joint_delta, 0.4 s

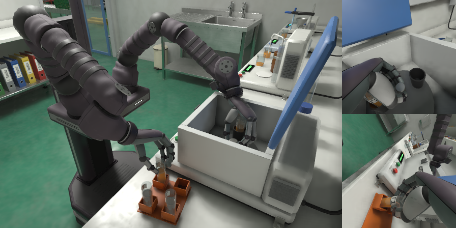R joints 17 23 2 92 33 51 -132, 621 -312 80, 45 1 -89, 7 100 5, 22, tips 15 24 139, 21 62 141, 4 60 140, -12 56 136, -27 58 121. L joints -31 57 -31 71 -127 -28 152, 774 -102 96, -5 -40 -91, -99 16 -2, 20, tips 15 -24 139, 21 -59 140, 4 -61 140, -12 -57 136, -27 -59 121. Torso joints 494. Camera 930 -724 591, -46 71 -53, 84 54 -1

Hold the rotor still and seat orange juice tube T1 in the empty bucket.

R477464498479474536562486t501516496i499489497m500494498r500500500l500500500 L500500499498500499501485t501483496i499507498m500506498r500500500l500500500
